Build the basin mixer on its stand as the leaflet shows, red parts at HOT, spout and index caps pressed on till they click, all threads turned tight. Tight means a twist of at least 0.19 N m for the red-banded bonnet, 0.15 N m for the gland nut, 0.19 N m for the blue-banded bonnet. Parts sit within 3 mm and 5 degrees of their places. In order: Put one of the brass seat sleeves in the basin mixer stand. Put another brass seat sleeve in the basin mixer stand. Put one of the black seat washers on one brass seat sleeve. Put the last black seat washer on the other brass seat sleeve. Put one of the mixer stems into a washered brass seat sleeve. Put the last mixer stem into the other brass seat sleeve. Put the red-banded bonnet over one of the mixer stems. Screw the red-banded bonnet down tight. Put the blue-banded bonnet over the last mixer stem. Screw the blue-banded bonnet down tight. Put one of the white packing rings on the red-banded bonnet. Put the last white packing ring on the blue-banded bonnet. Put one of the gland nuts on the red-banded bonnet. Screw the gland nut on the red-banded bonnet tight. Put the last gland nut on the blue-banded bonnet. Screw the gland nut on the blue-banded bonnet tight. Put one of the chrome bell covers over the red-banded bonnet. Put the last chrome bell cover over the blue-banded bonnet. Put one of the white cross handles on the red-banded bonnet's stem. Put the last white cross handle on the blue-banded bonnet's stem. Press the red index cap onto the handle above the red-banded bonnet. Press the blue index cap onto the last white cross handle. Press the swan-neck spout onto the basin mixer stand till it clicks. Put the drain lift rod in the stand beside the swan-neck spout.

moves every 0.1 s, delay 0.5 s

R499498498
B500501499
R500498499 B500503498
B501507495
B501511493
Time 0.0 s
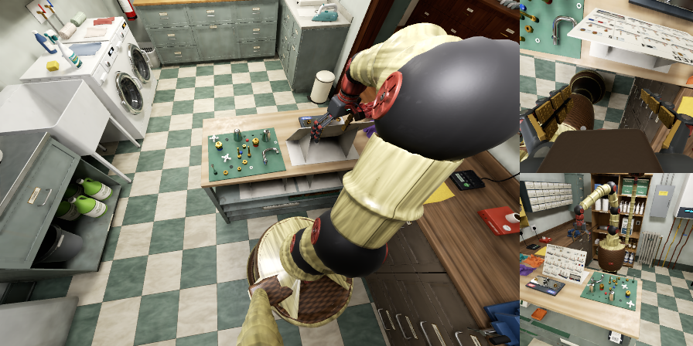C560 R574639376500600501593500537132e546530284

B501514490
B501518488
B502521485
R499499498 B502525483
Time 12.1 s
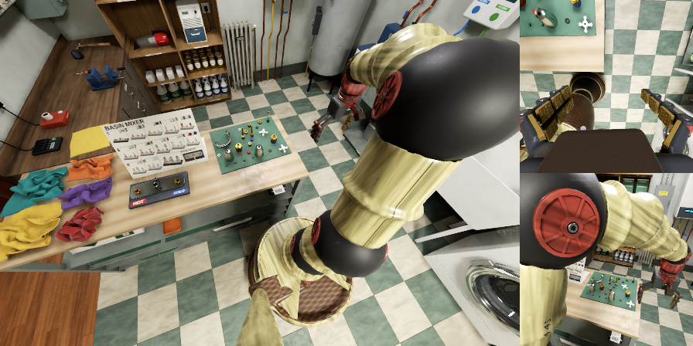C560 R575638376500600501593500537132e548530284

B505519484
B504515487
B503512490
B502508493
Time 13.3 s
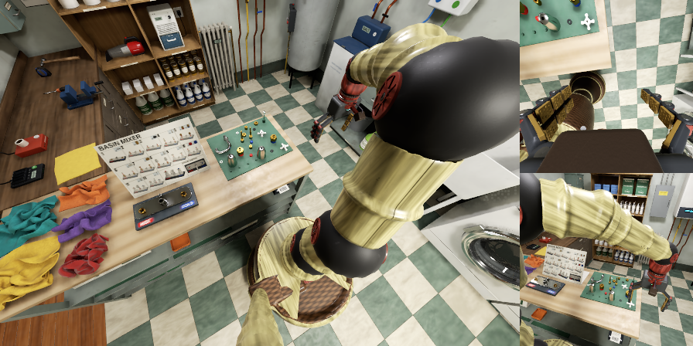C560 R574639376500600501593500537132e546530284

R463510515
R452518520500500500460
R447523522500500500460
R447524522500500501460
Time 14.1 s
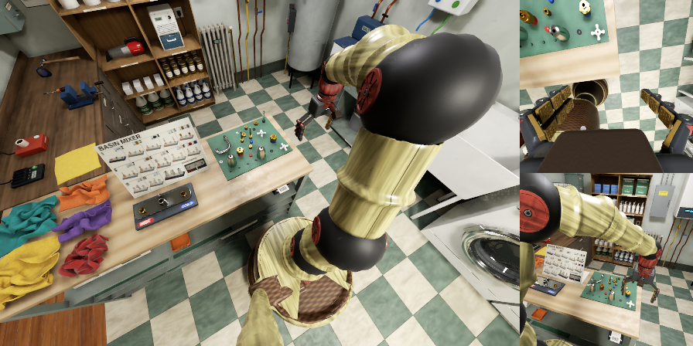C560 R557645385501600500593499536132e543531290

R448524522501500501460
R447524522501500501460
R447523523501500502460
R448522523501500502460
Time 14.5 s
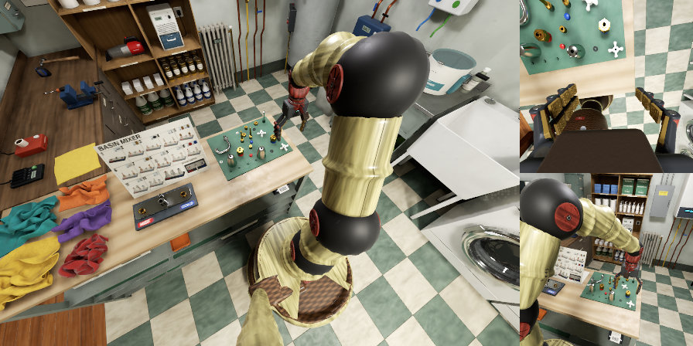C560 R534656395501600499593499536111e538536302

R451519521501500501463
R455516519
R467510514
R480505509
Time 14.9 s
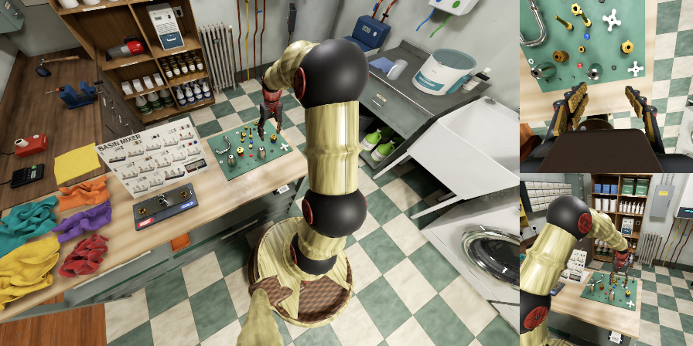C560 R511667405501600499593499536074e530543315

R492500504
hold
hold
hold
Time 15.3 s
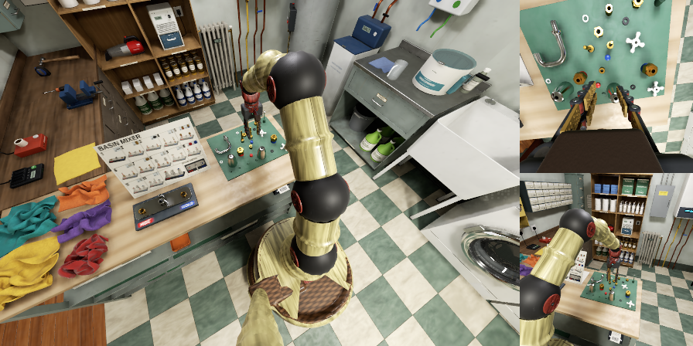C560 R491675414501600499593500536038e520552327

hold
hold
hold
R502497499
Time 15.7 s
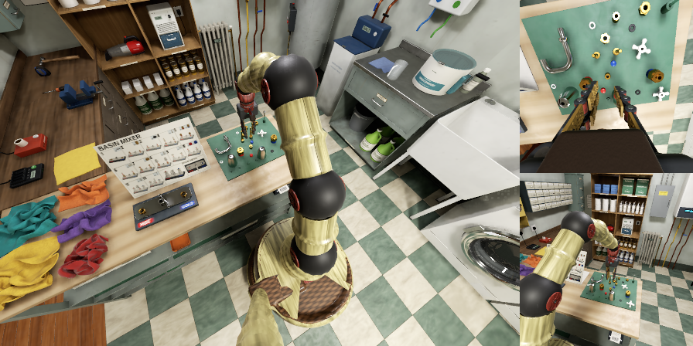C560 R487676416500600500593500537033e517555329

hold
hold
hold
R502510501
R503523502
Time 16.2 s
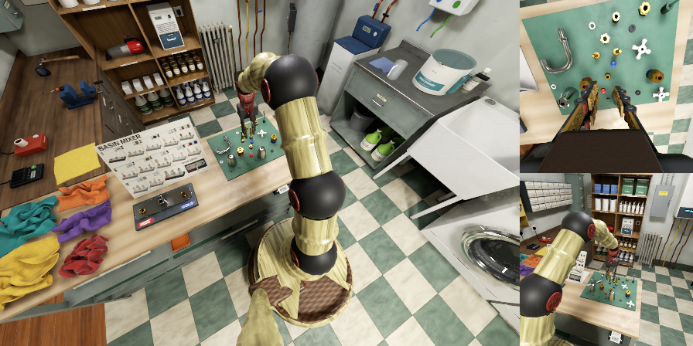C560 R487676416500600500593500537033e517555329

R503537501
R502543501
R502544499
R501538499501500501500
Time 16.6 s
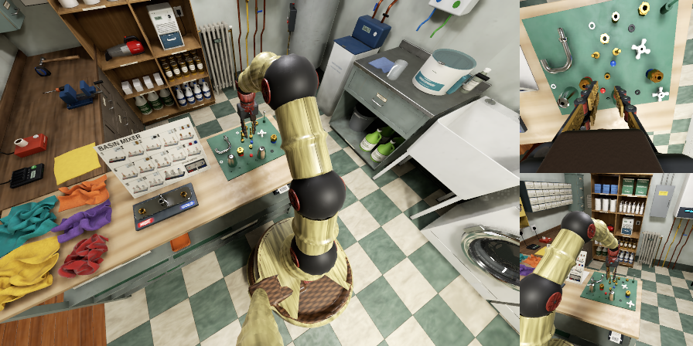C560 R487676416500600500593500537033e517555329

R501527498
R501515498
R501505498
hold
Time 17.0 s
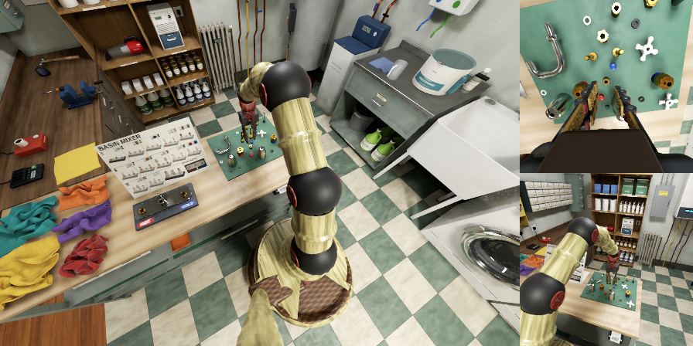C560 R488691417500600499593500536033e515562336

hold
R501498500500500500477
hold
hold
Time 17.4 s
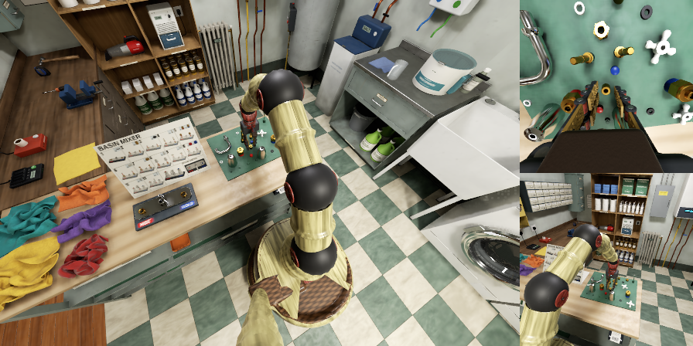C560 R488704417499600500593501536033e514568340

hold
hold
hold
hold
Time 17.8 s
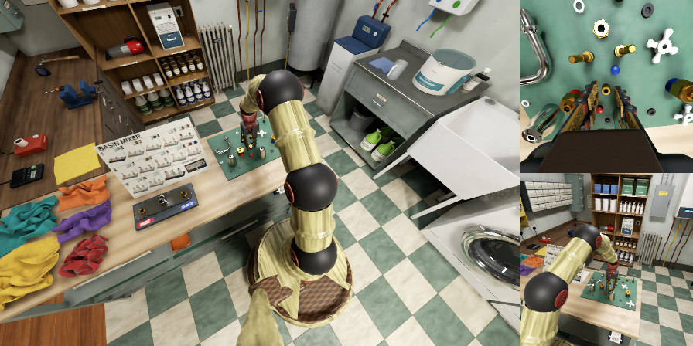C560 R488705417499600500593501536033e514568340

hold
hold
hold
R499486498
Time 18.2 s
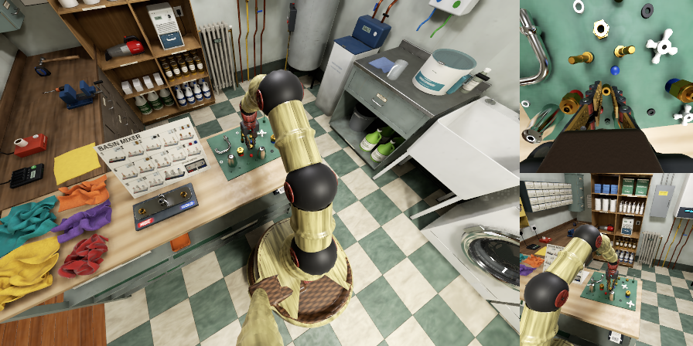C560 R488705417499600500593501536019e514568340

R496473496
R487462488
R477459479
R465462472
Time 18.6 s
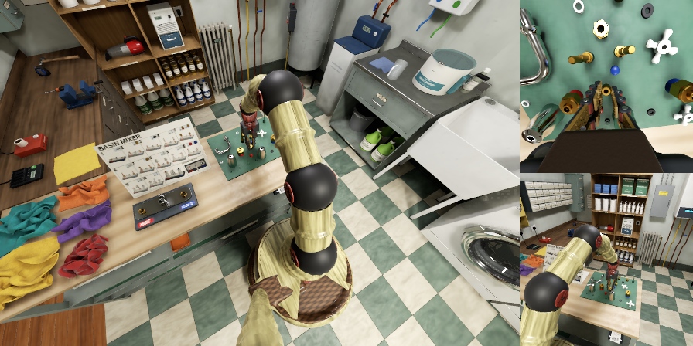C560 R488705417499600500593501536018e514568340

R457470466
R453479462
R452483461
R452488460
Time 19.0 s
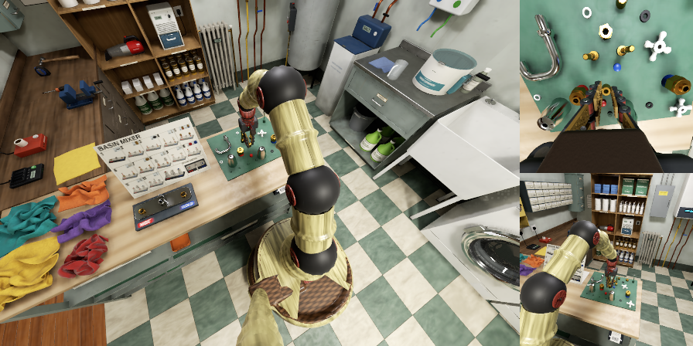C560 R485696414499600500593501536018e514562335

R452491459
R451494459
R451495459
R451497459
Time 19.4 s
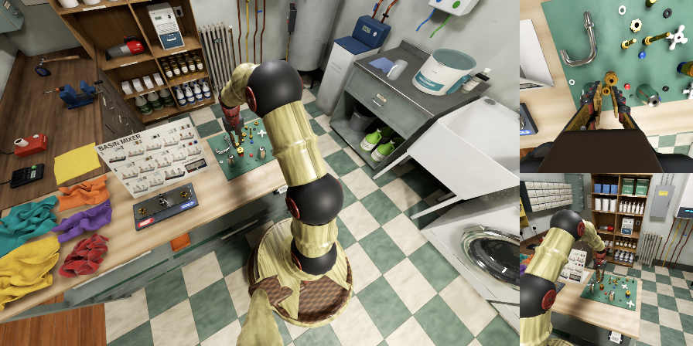C560 R468682401500600501593500536018e508554323

R451498459
R451499459
R451500459
R451501459
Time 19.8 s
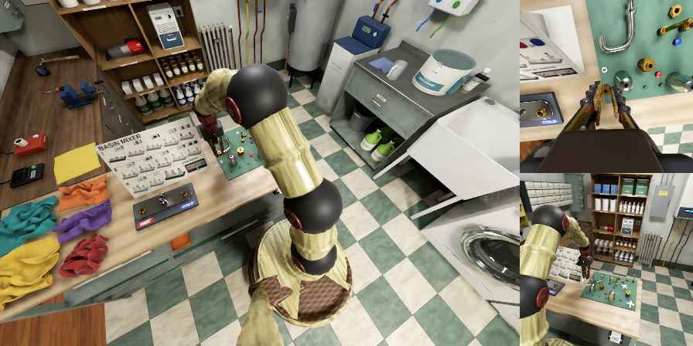C560 R446679384500600501593500536018e500551314

R451502460
R451502460500500501500
R451502459
R451502459
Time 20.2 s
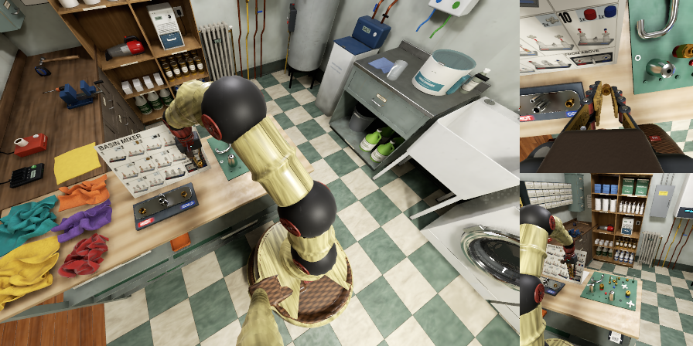C560 R424678366500600500593500536018e490552307

R451502459
R451502460
R452501460
R454502462
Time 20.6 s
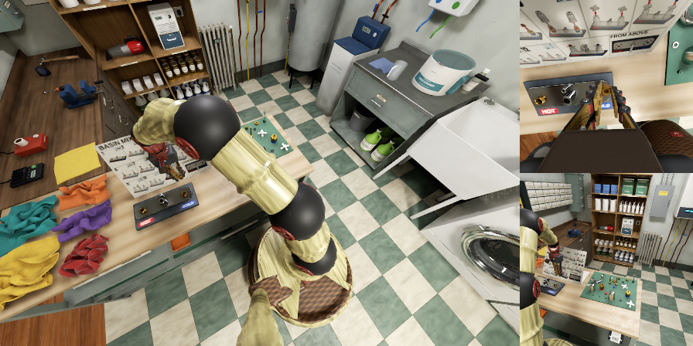C560 R403679349500600500593500536018e479556301

R458501465
R470500474
R483498484
R494497494
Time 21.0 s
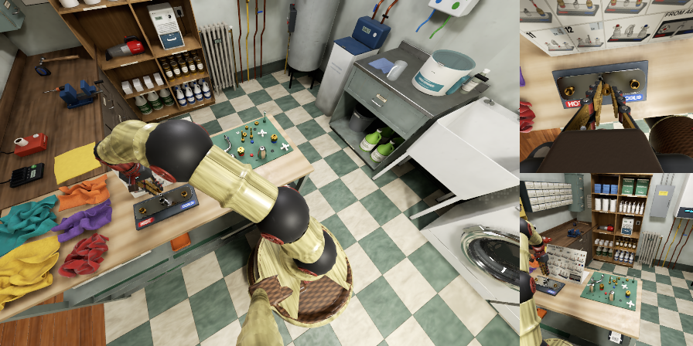C560 R380681332500600500593500536018e467563294

hold
R502499500500500500500
R501499499
hold
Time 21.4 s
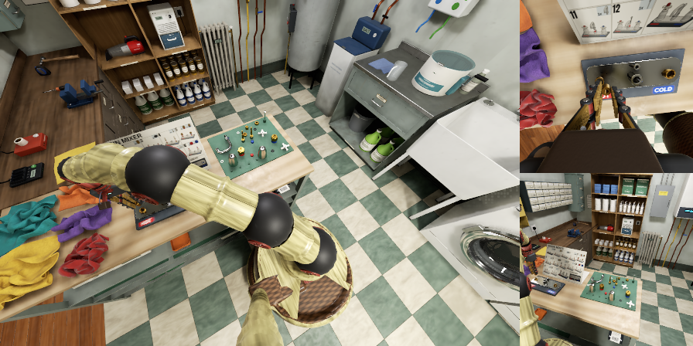C560 R363682318500600500593500537018e457572289

hold
hold
hold
R503497500
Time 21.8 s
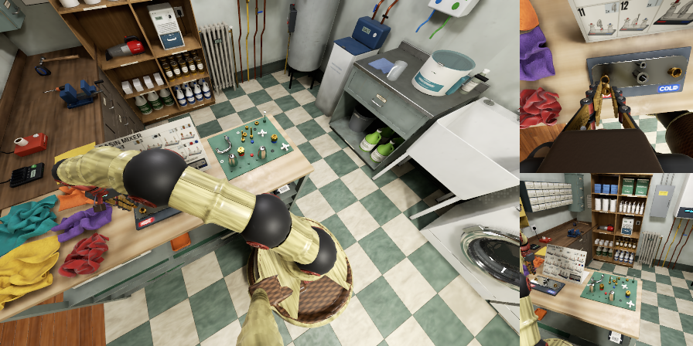C560 R361682316499600500593501536018e455573288

hold
hold
hold
R499506499
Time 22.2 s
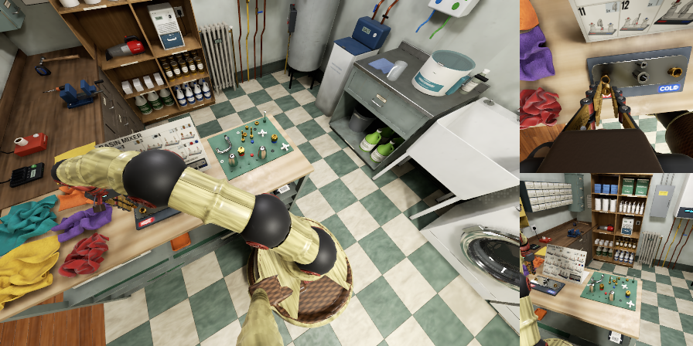C560 R360682316499600500593500536018e455573288

R498516499
R499524499
R500524500
R502518499
R502511499
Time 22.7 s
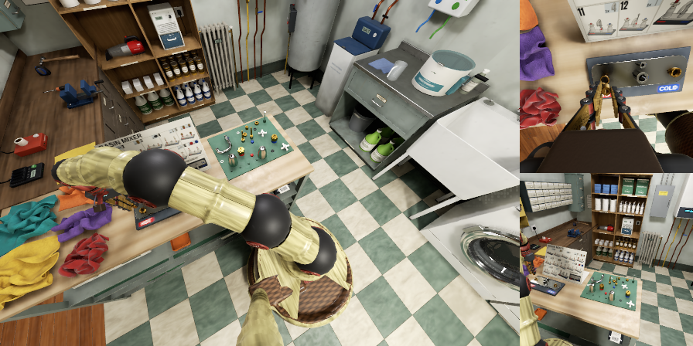C560 R361682316499600500593500536018e456573288

R502505499
R502505499
R501506500
R501507499
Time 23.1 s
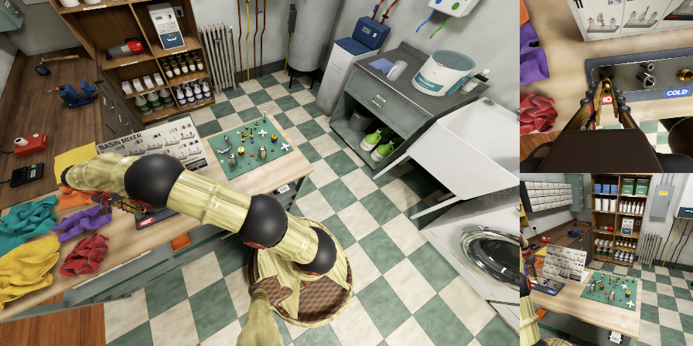C560 R360692316500600500593500536018e452579289

hold
R502499499
hold
hold
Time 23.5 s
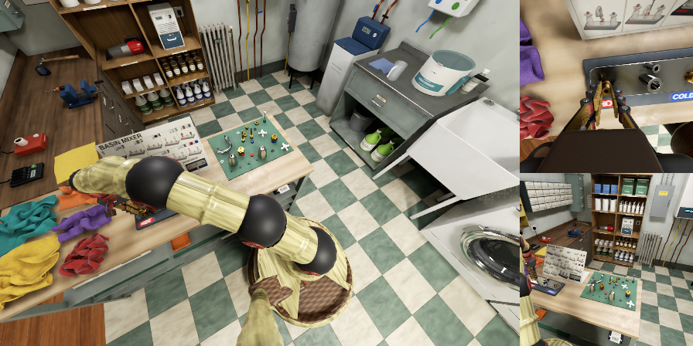C560 R360696316499600500593501536018e451580289

R502498500500500500513
hold
hold
hold
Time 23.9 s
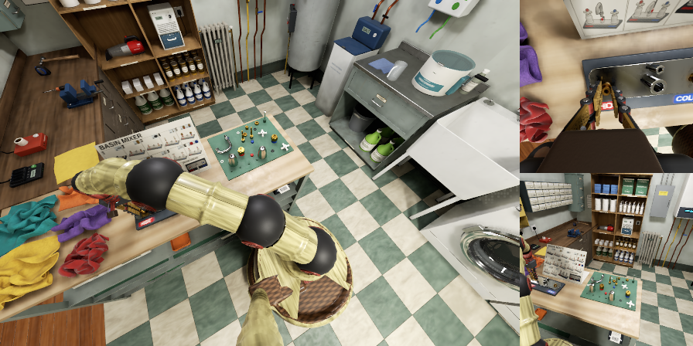C560 R360698316499600500593500536018e451582289

hold
R501498499
hold
hold
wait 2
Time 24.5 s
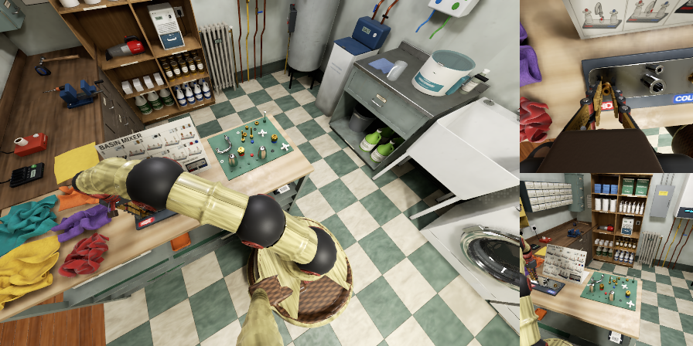C560 R360698316499600500593500536019e451582289

R502487500
R503477500
R510476503
R521482507
R537485516
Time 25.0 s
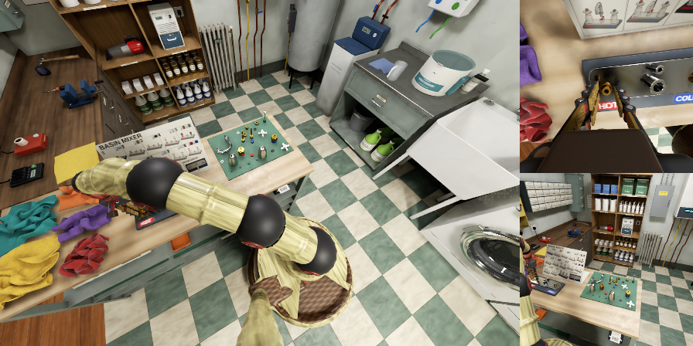C560 R360698316500600500593500536031e451582289

R551486524
R557487530
R558489533
R555491535
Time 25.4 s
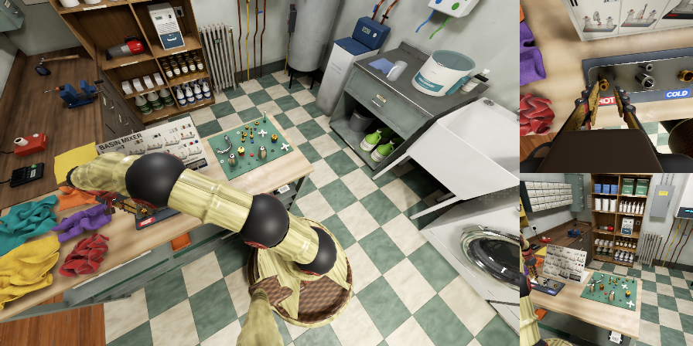C560 R363691317499600500593501537031e454577289

R553491537500500499503
R552492539500500499503
R551492542500500499503
R550492544500500499503
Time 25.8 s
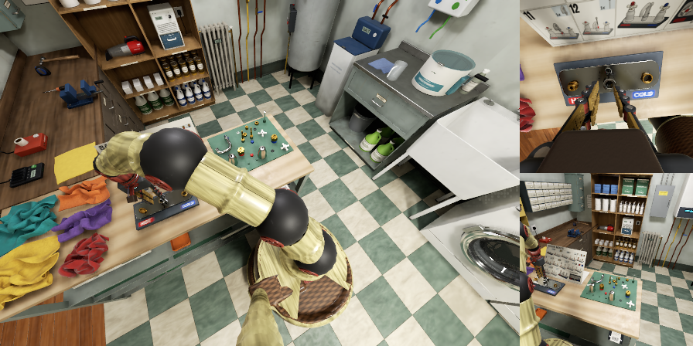C560 R383686328498600500593501536031e466564292

R549492545500500499503
R547493546
R545494548
R543494550
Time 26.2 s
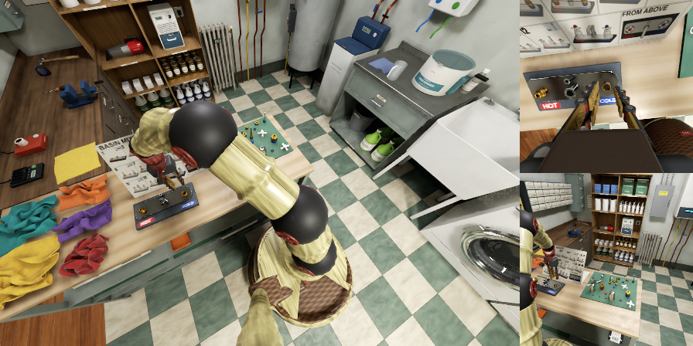C560 R406683344498600500593502536031e480556298

R541494552
R539495553
R539496554
R537497556
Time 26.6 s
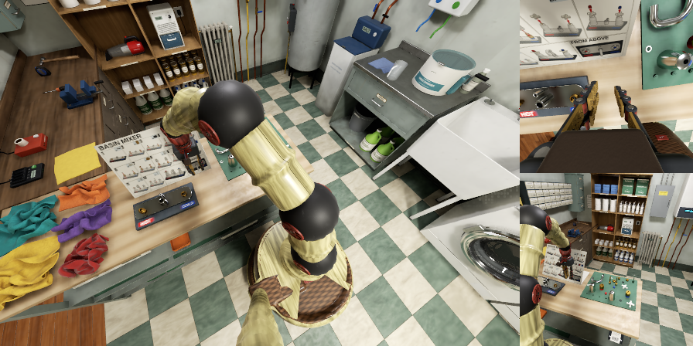C560 R426681364498600499593502536034e491552306

R535498556
R533498557
R532499558
R531500559
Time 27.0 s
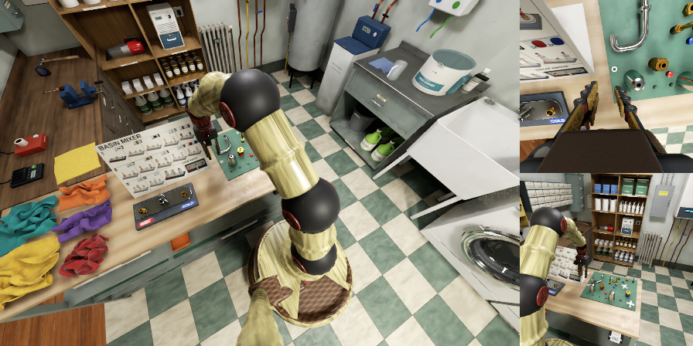C560 R444679386499600499593502536034e498553315

R529502559
R527503560
R526506560
R524509557
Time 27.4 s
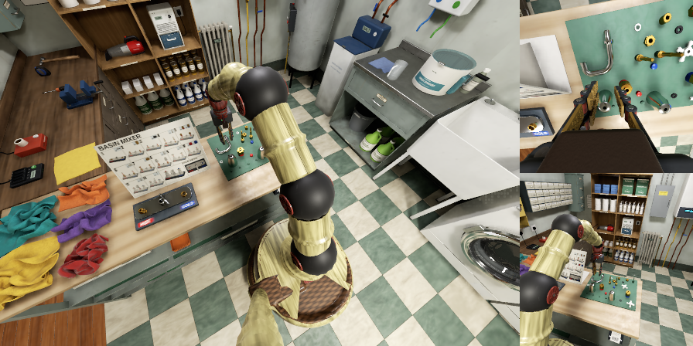C560 R459679411499600499593501536034e503559328

R522512550
R517512535
R511509520
R504503507
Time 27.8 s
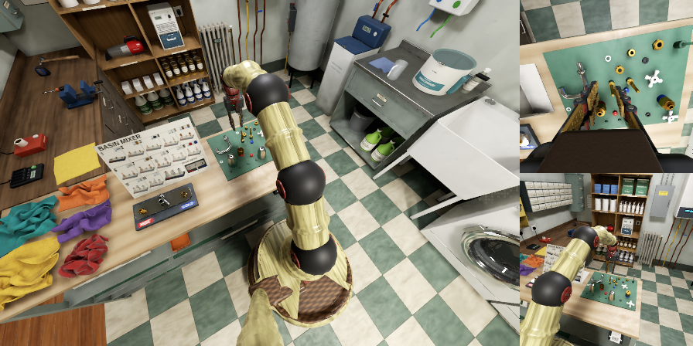C560 R471680437499600499593501536034e507572343

hold
R500498499
hold
R501502499
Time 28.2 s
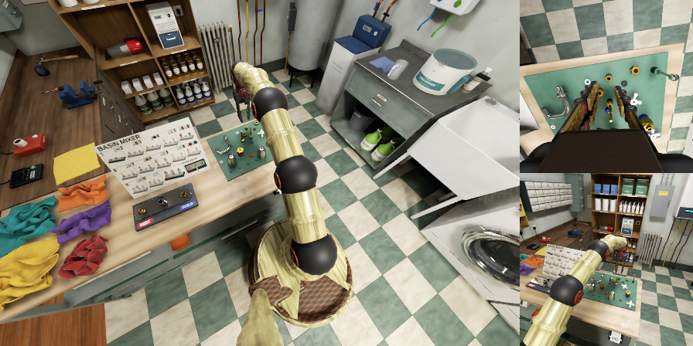C560 R479686455499600499593501536034e510590356

R502511499
R502521498
R502531498
R501534498
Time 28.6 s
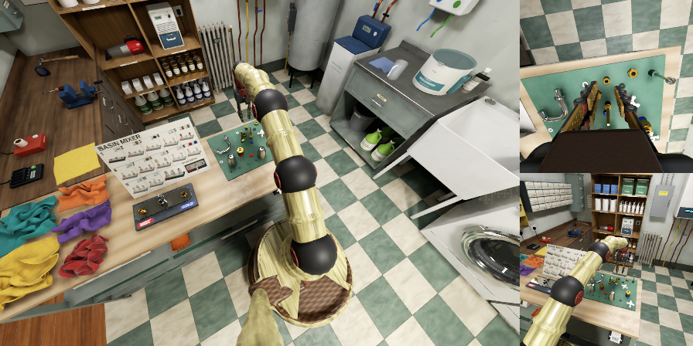C560 R480686457500600500593500536034e510592358

R501527498
R501515499
R501504499
hold
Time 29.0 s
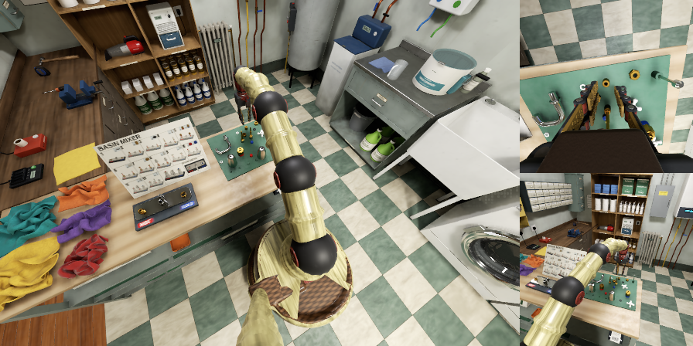C560 R480693457500600500593500536034e510594359

R501498498
R501499498500500500476
hold
hold
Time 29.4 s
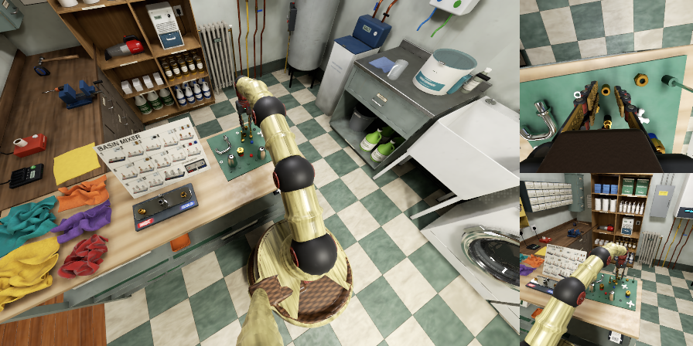C560 R480704456500600500593500536034e510600361

hold
hold
hold
hold
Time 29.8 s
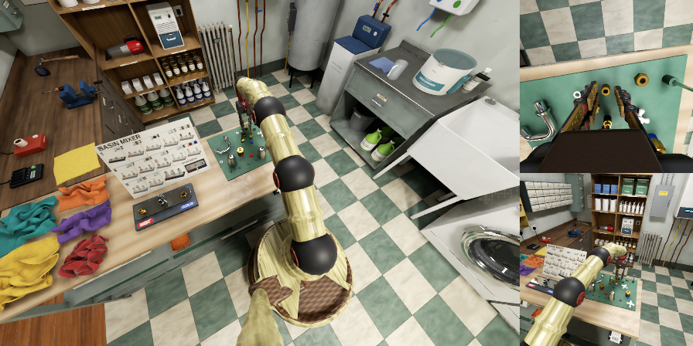C560 R480704456500600500593500536034e510600361

hold
hold
hold
hold
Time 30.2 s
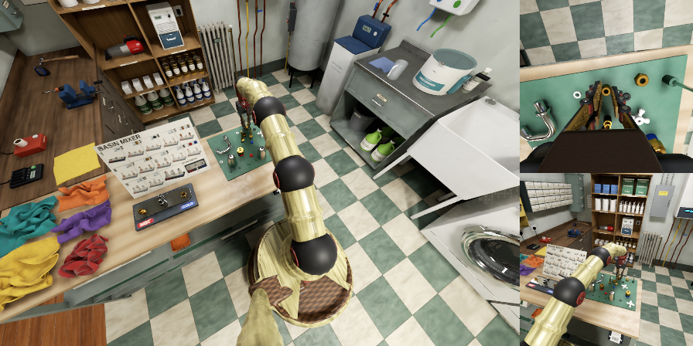C560 R480704456500600500593500536019e510600361

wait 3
R500498498
hold
R500498498
hold
hold
R499489495
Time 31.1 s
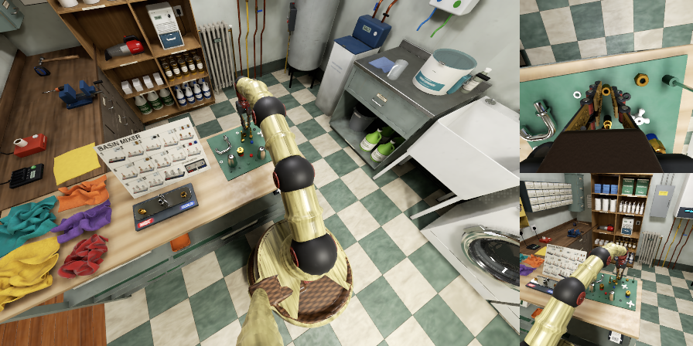C560 R480704456500600500593500536018e510600361

R495479490
R487469478
R480468464500500500500
R473469456
R471474451
